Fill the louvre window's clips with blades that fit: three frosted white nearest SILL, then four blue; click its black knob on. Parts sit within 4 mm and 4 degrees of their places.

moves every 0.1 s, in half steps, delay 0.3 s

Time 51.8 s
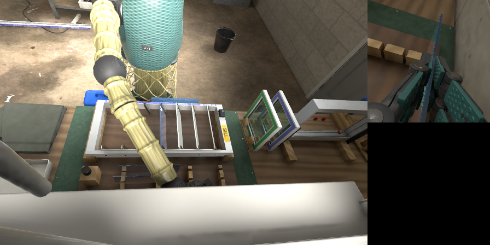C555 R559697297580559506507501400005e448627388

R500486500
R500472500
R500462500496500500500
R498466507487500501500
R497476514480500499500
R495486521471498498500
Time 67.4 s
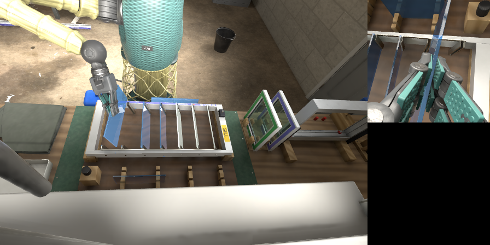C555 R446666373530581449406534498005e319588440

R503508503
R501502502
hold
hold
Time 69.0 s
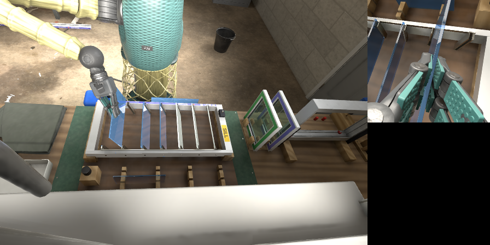C555 R448674375534581452407535493005e319591438

R507514495
R507516495
R507518497
R511528502495502498500
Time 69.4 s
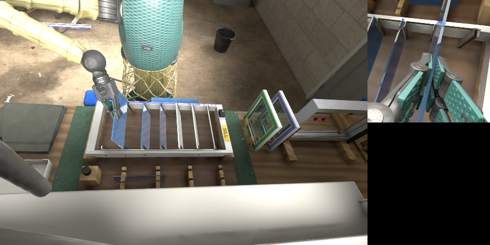C555 R449677375534581452407535494005e321593435

R517542506491502499500
R520550507491502499500
R521554505496502500500
R519548504
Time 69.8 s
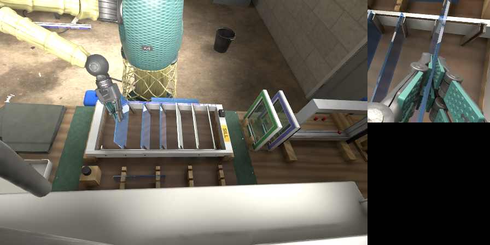C555 R452684376534579449407535493005e323597431

R516540502500500500500
R511528502
R507516502
R503506501
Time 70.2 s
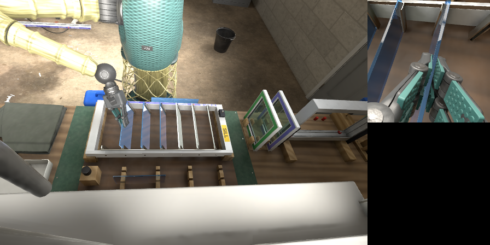C555 R456695376533578447407535493005e327604424

hold
hold
R503506501502500499516
hold
hold
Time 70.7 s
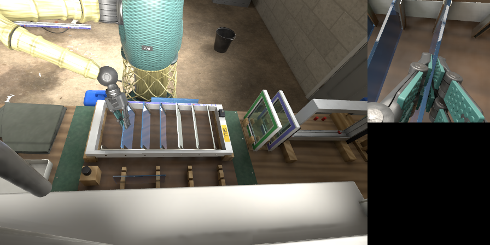C555 R456697376533578446407535493005e327605423

R503500501500500500500
R498492501
R494478500
R487458501
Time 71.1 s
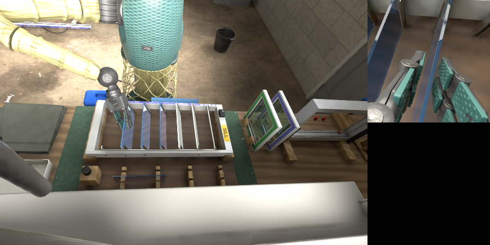C555 R457697376533578447407535493022e328606422

R482440503501496502500e478464536
R490438508500490504500e485458534
R511454517501482508500e506454515
R531474525502476512503e524454495
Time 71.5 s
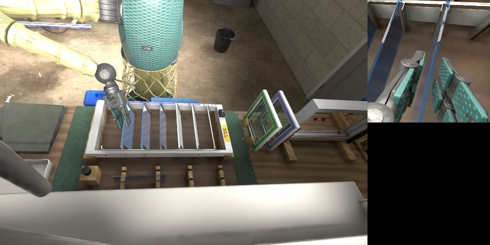C555 R454689376534578447407535492022e324601428

R541486529504470516500e538454483
R545492532504468516500e545454478
R547494533503468514500
R547496533502466516500
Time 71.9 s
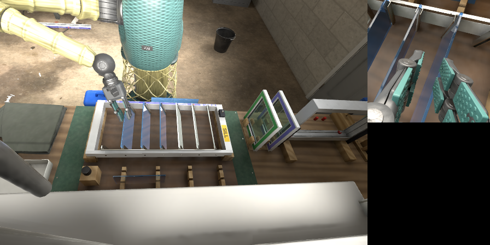C555 R459682381535582454407527476025e328591428

R547496533502466516500
R547496533504468516500
R546496531504468516500
R546496531503468514500
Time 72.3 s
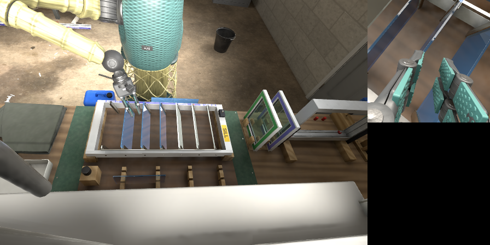C555 R469681389536586465413517454025e340581423

R545496534503468514500
R545498534504466516500
R547500533504466516500
R546500531503468514500
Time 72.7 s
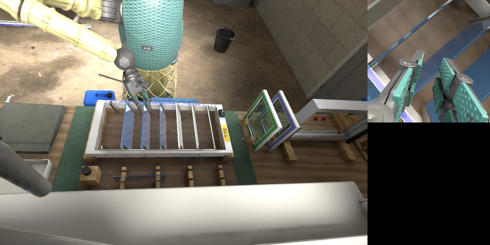C555 R479680396533591475425509434025e353573418

R545500534501468515500
R545502534502468516500
R546504531504468516500
R545504532504466516500
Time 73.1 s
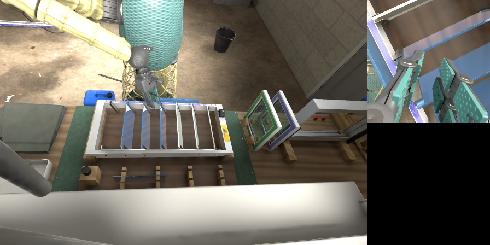C555 R489680403527595485444502417025e368568413

R543504533503466514500
R545504534503468514500
R547506533504468516500
R546506531502468516500
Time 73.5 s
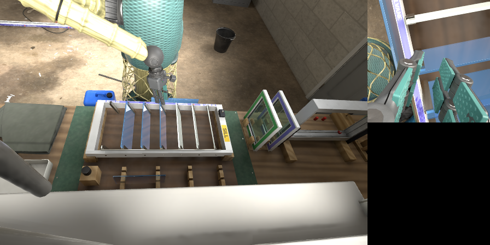C555 R499681411518598493466499406025e383567408

R545506532501468515500
R542508531503470514500
R539512528502472512500
R529514521502480510500
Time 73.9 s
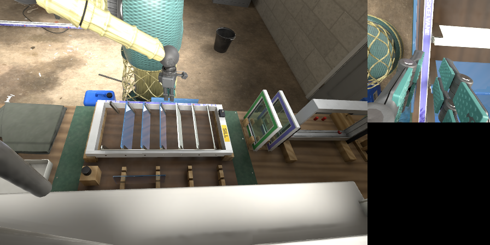C555 R509682418507600497491498400025e400568404

R515514511502488506500
R506510504
hold
R500500500500500500500
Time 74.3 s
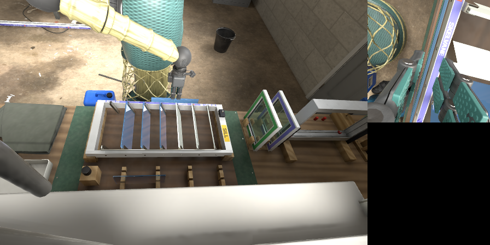C555 R515685422500600500507500400025e411570401

hold
hold
R498508501
R496518500
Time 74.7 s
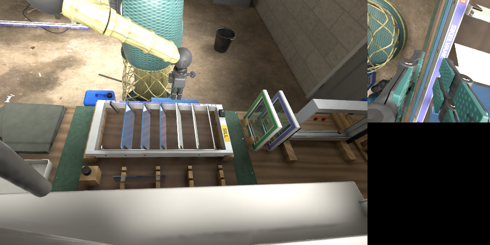C555 R515686422500600500507500400025e412571401

R496528500
R497532497
R497528499
R500522500
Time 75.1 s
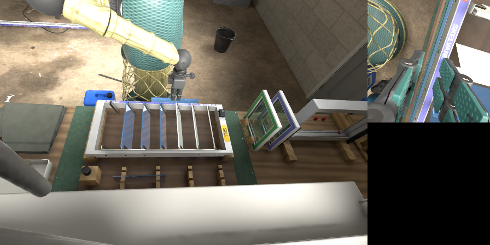C555 R514689422500600500507500400025e412572400

R501512502
hold
hold
R500500500499500498475
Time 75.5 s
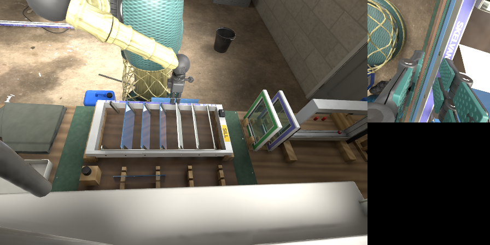C555 R514694422500600500507500400025e414574399

hold
hold
hold
hold
hold
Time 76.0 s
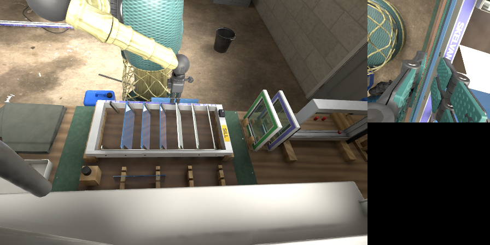C555 R514694422500600500507500400005e414574399

R500484500
R500466500
R500438500
R500412500
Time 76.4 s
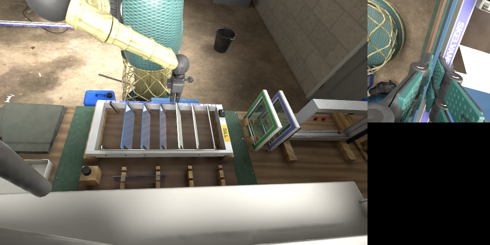C555 R514693422500600500507500400005e413574399

R500398500
R498398501
R490414495498494501500
R476436488496486500500
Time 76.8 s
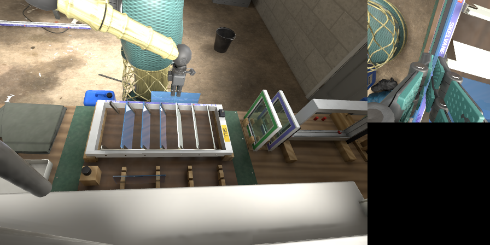C555 R514676422500600500507500400005e407566404

R455464479496478500500
R440484472495470498500
R431494466494466496500
R430496467492466497500
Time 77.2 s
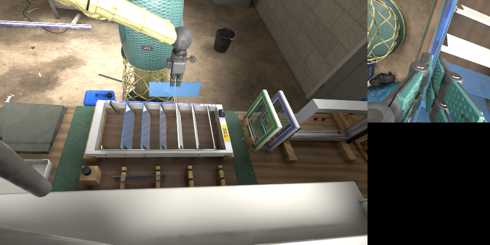C555 R508662419501600497517497402005e396562408

R430498467493466498500
R430498467493464498500
R428498463494464496500
R427496466493466494500
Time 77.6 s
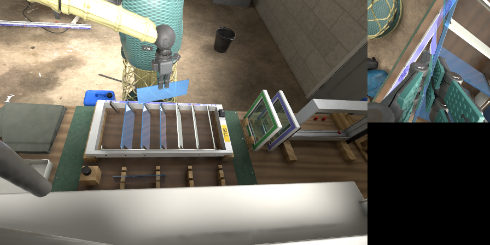C555 R493661412505600493542492410005e376568410

R427496466493466494500
R429498465494466496500e405552530
R428498463496466495500
R427498462496466495500
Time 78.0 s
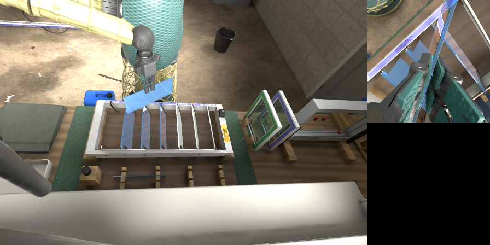C555 R477661404512599490565485425005e354576416

R427498462495466493500
R430496463495464493500
R427498462497464493500
R427498460498466494500
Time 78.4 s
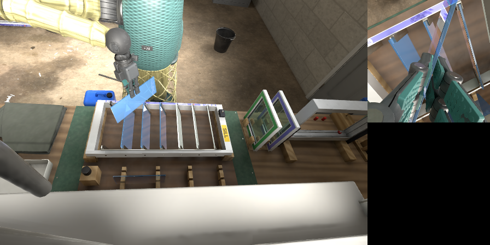C555 R461661396518598491581480445005e334588424

R427498460498466494500
R429498461497466493500
R431498460499466492500
R430498458500464494500
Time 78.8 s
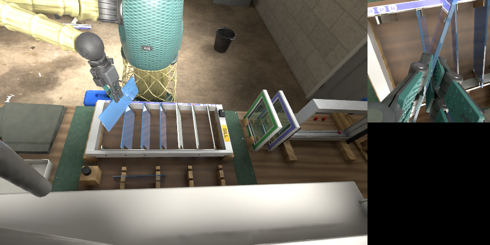C555 R444661387525597496592475470005e319599434

R433500459500466494500
R441504463500470494500
R460516473500476496500
R481526484501486497500
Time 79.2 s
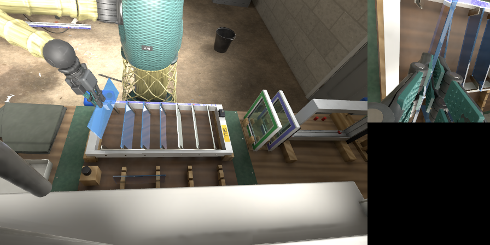C555 R429662378531595504595469495005e311607442

R499528492499494498500e502520493
R506518498
R505508502
R503500501500500500500
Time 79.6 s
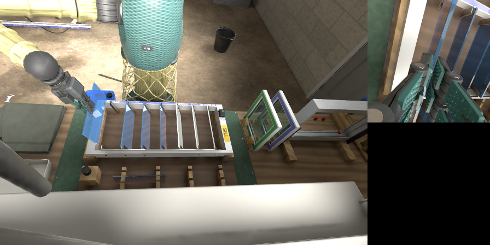C555 R423667373533594508594466507005e309612442

R503498501
hold
R503498501
R506502500502500499500
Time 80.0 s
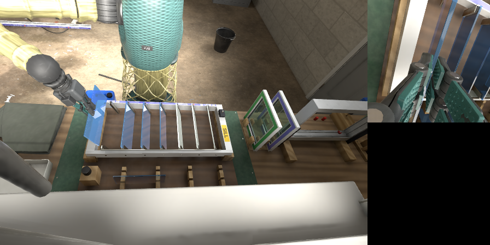C555 R424668374533594508594466507005e309613442

R512508498503498497500
R510510498
R506508500
R504508500
R506512500
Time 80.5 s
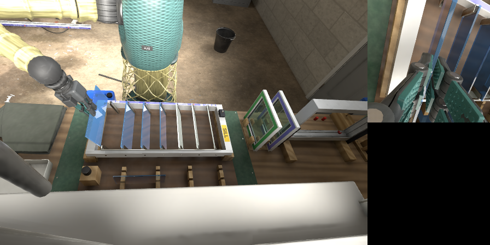C555 R425670373534593510593465507005e310613440

R507514497
R507514495
R507516497
R510518498
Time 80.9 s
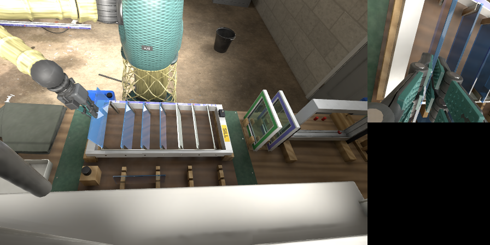C555 R427673373534593509593465507005e311614439

R514528503496502500500
R517540506491504499500
R518550508491504499500
R520552507493502498500
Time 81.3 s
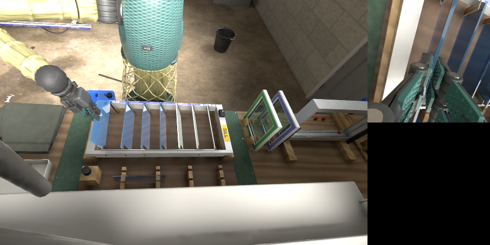C555 R428677373534593510593465507005e312615438

R519548504
R516540502
R511528502
R507516502
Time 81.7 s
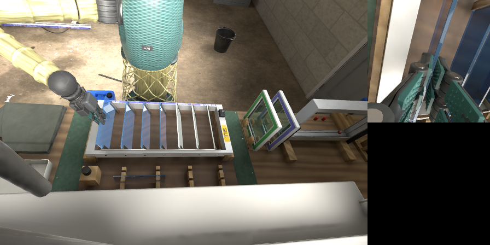C555 R432688375535594504593465507005e312619436

hold
R503504501
hold
hold
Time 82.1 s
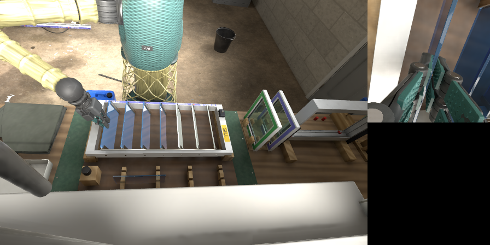C555 R434693375535594504593465507005e313620435

R503506501500500500516
hold
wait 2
R498490501
R494478500
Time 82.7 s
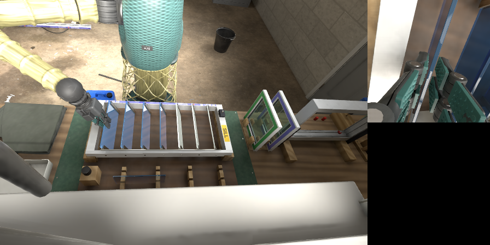C555 R434694375535594504593465507022e313620435

R490464491496500501500
R486452473491502504500
R485452450486504508500e504482499
R490464424479504512500
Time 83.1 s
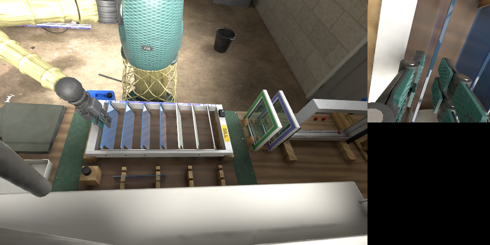C555 R433691375535594504593465507022e313618436

R495476408472504515528
R498482400470506516500
R497488398468506517500
R497492396468506517500e532486466
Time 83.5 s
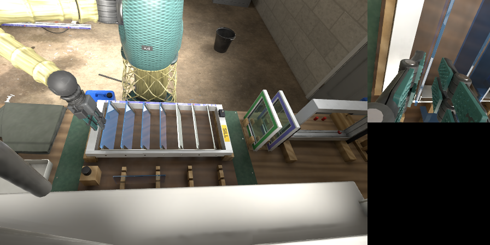C555 R430682361529595490596472509022e316614433

R495496399467506515500e534494466
R495500399467506515500e536494465
R498504405468506517500e536496465
R497510413472504515500e533500468
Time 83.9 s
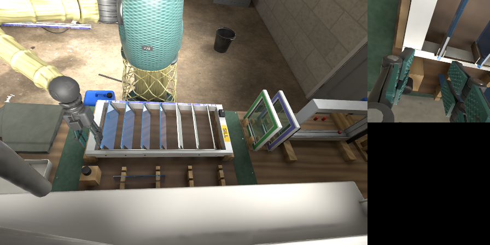C555 R429680339517593468599486510050e323610426

R499514436478504510500e525506475
R499516464487502505500
R499512485493502503500
hold
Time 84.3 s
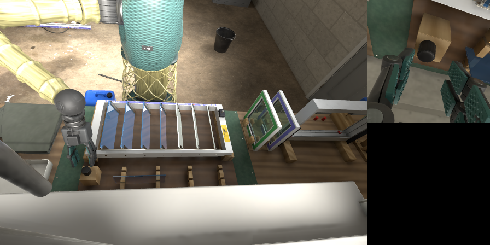C555 R428681319506586449600498508050e331610419

hold
hold
hold
R502510499
